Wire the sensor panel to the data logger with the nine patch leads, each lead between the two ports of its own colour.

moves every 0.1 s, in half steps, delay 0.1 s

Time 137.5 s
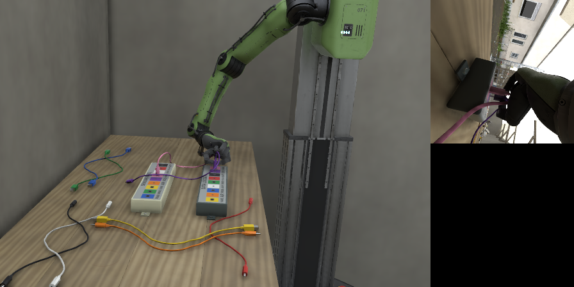C517 R504622602483534408596485477001t516535606i519556608m506545563r490544555e515542667

hold
Rt502511494i502488493m500501499
R500506500500502500500t502509496i502490495
R498512500500504500500
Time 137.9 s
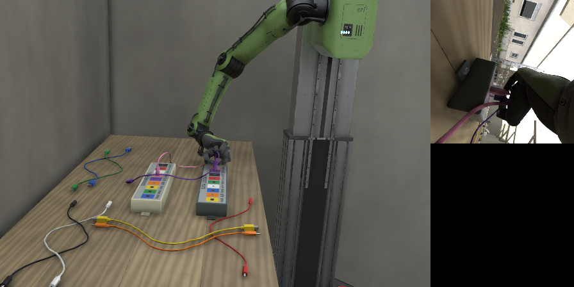C517 R504622602483534408596485477001t516535606i521556609m506545562r490544555e515542667

R498512502500504500500t502511495i500488493
Rt503513493i502486491m500499501
Rt504515492i503484490
Rt504517491i503483489
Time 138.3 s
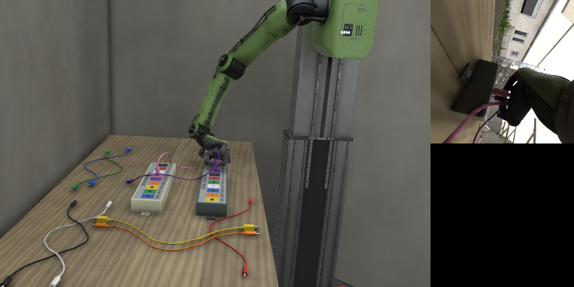C517 R504623602481534408596485474001t515535606i519556609m506545562r490544555e516544667

Rt505521487i505479485
R496508498500502500500t505523485i505477483
R494512498500504500500t505524485
R494516500500506500500
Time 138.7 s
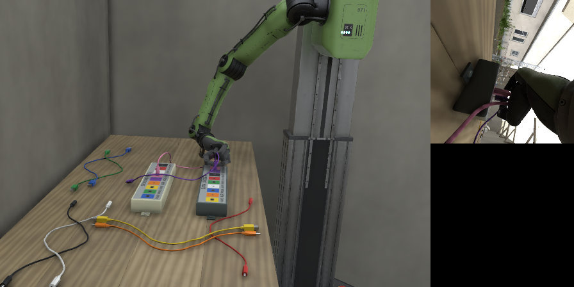C517 R504624602480534408595485474000t515536605i519556608m506545563r490544555e516544666

R494518502500506502500i505477482
hold
R492510502502502500500
hold
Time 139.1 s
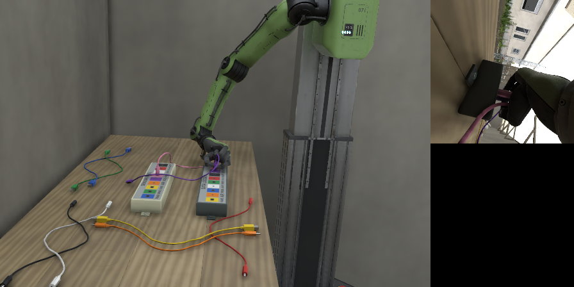C517 R504626602477534409595485471000t513536605i519556608m505546562r490544555e518546665

hold
R492508502498502502500
R490508502
hold
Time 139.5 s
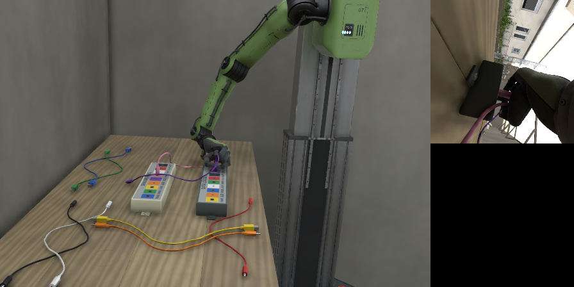C517 R504626602477535409594485470000t512537604i519556608m506546563r490544555e518546665

hold
R488506504
hold
R488506504
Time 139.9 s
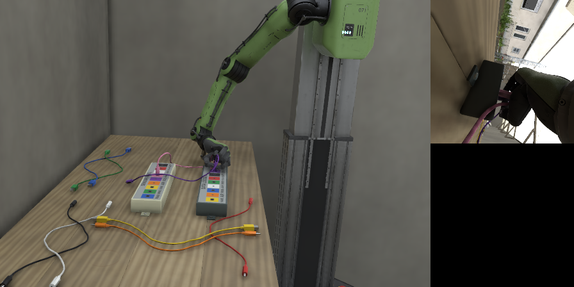C517 R504626602477534409594485470000t512537604i519557608m506546563r490544555e518547665

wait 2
R492504502498500500500t508519489i505479485r500499501
R496502502t506508498i502490493m501498503r500498504
R496502500498500500500t505495501i499505498m500498508r500498506
Rt505491503i499511500m500498510r500497507
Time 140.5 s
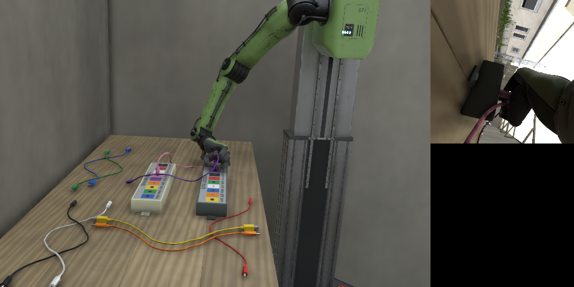C517 R504626602477534409594484470000t512536605i518557608m506546563r490543557e519547665

R496500500t505489503i499511500m500498509r500498507
R496496500498498500500t503491502m500498507r500499505
R496494500t502494500i500502500m500497506
R496494502i500499500m500497506
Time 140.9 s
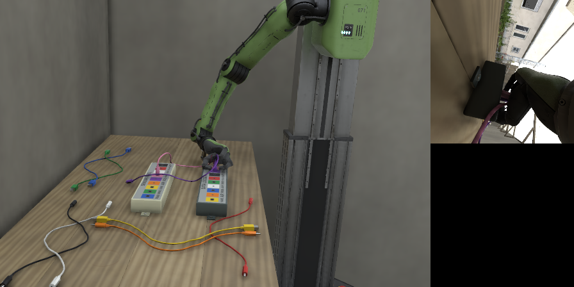C517 R504627602476534409594485470017t518525608i517568608m506546572r490540565e519547665

R494488510500496498500m500496505
R492480520500492498500t500500499
R494468530498486498500t500501499m500496503
R498452536496480496500t499502499m500497501
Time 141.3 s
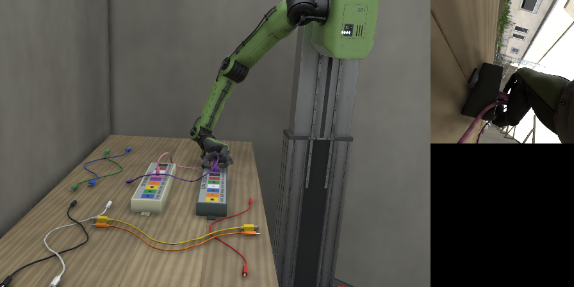C517 R504625604478534408595484472019t519523607i517568608m506546577r490540566e518546666

R500430534494472494500t499503500m500497500
R504412530490464492500m500499497
R506400522490458490500m500500496
R506394516490454490500m500501496
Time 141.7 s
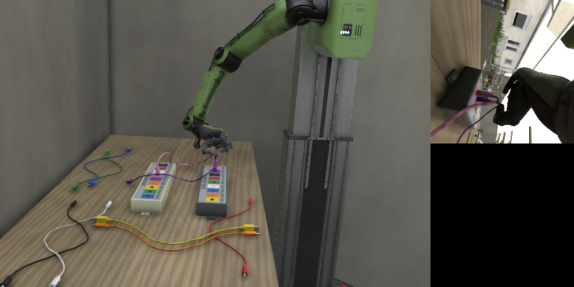C517 R505612612497530405597480490014t518525606i517568608m506542578r490540566e511535670

R504402514492456488500m500501498
R502418514494464488500
R502454508496480492500
R502486502498492498500
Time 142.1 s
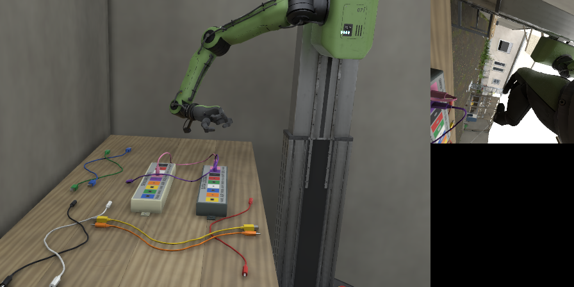C517 R507592615528524407594472521014t518526606i517568608m506543574r490540566e499521665

hold
hold
hold
R488494496514496496500
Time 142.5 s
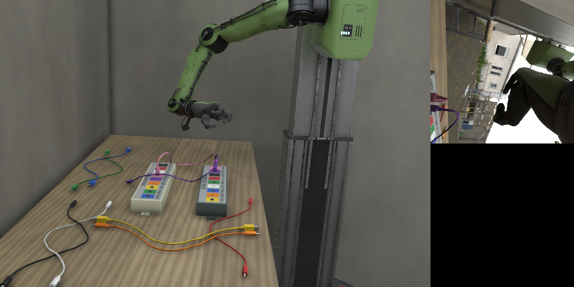C517 R507590616532524408593472525014t518526606i517568608m506543574r490540566e498519664

R476490492528490494500
R464488488542488492500
R456490486552490492500
R454492486556496494500
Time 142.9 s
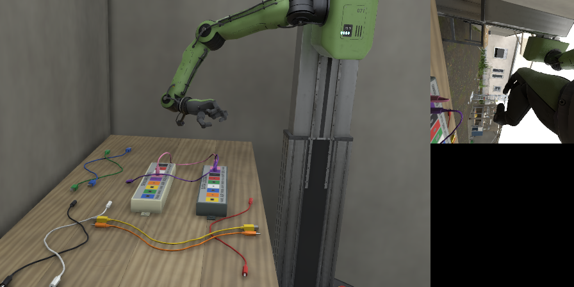C517 R503589615538539416590463524014t518526606i517568608m506543574r490540566e494515659

R454494486558500496500
R454496488558504498500
R452498486556508498500
R452500486556514500500
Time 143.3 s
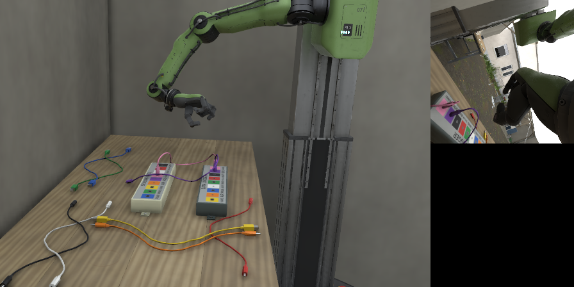C517 R492589613542569440588452506014t518526606i517568608m506543574r490540566e489509650

R452500486556518502500
R452500486552524504500
R452500486550528504500
R454500488548532504500
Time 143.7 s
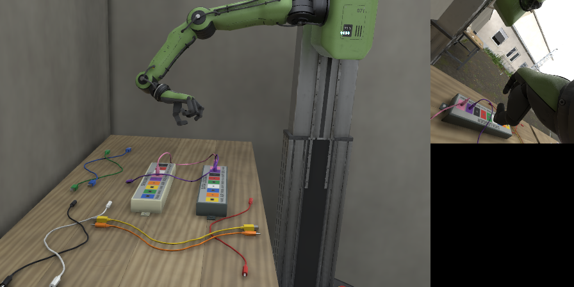C517 R481589611536588468586456475014t518526606i517568608m506543574r490540566e487505642

R452500488546534506500
R452502488544538506500
R454502488542540506500
R454500488538544506500
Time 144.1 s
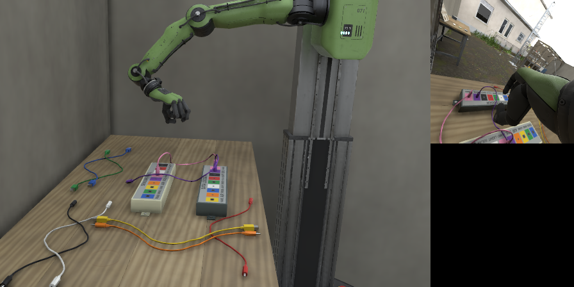C517 R470590609528596493577473441014t518526606i517568608m506543574r490540566e486503638

R452500488536546506500
R454500488534546506500
R454502490530548504500
R456502490526546504500
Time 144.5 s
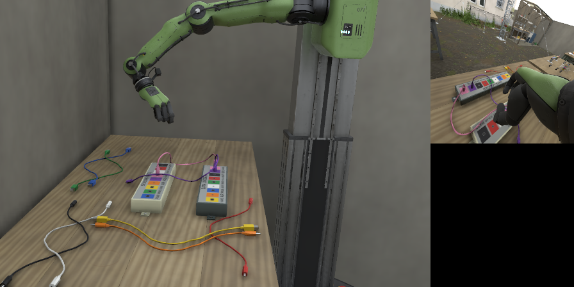C517 R460590607525596511552496415014t518526606i517568608m506543574r490540566e486501635

R460502492522542504500
R468502494516534504500
R478502496512526504500
R488502498506514502500
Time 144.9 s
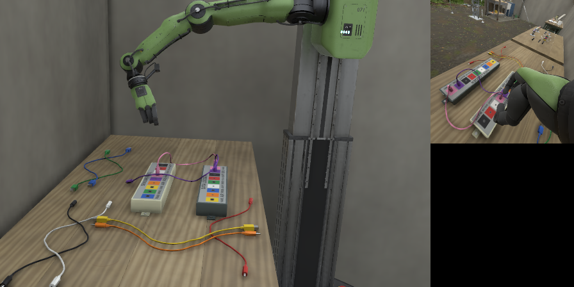C517 R452590606528594519523513404014t518526606i517568608m506543574r490540566e486501634

R496500498
hold
hold
hold
B506500496
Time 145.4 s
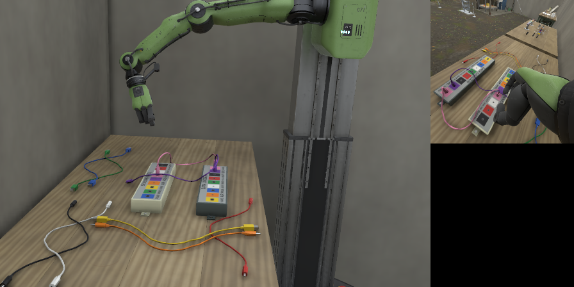C517 R450590606528594520517515403014t518526606i517568608m506543574r490540566e485500634

B517500489
B530499481
B541499474
R500502494 B550499470
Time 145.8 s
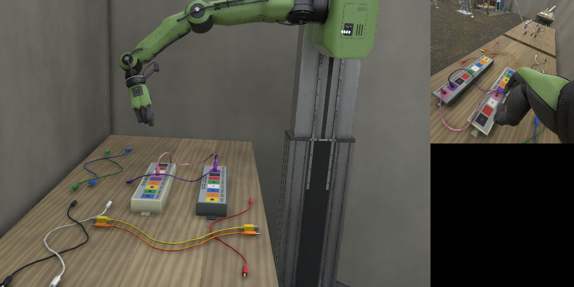C517 R449590605529594518514515402014t518526606i517568608m506543574r490540566e485500631

B557498466
B561498461
B564498460
B564498460
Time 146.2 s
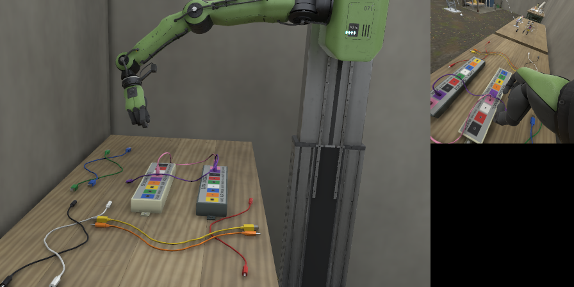C517 R446590597530594516504515401014t518526606i517568608m506543574r490540566e485501620

B561498461
B555498465
B548498470
B539499476
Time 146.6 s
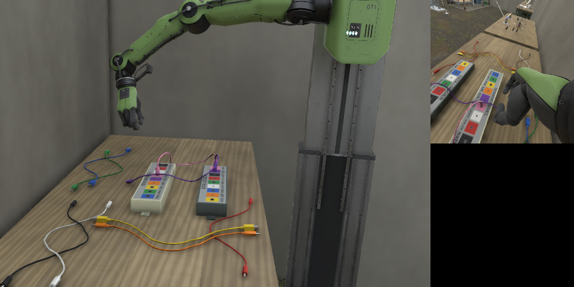C517 R441590590532594512492516402014t518526606i517568608m506543574r490540566e482501609

B528499484
R500498502 B516499491
R502498502
hold
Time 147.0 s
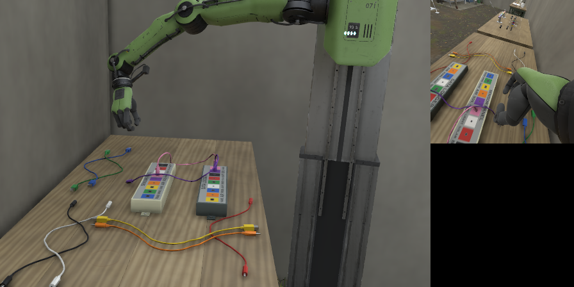C517 R438590586533594510486516402014t518526606i517568608m506543574r490540566e481500603

hold
hold
hold
hold
